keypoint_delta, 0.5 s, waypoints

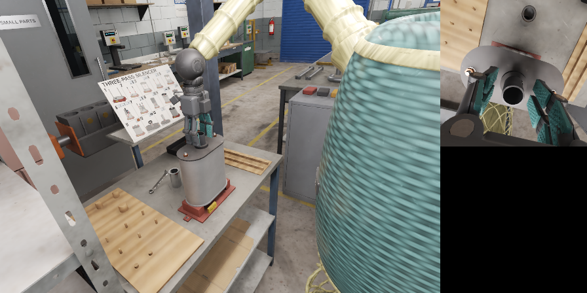R -93 350 699, 1 100 0, 57 0 82, 60. Base. Camera 627, -4 49 87, 100 7 0

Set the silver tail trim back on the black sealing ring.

R469469521499499501499499500 B500500500
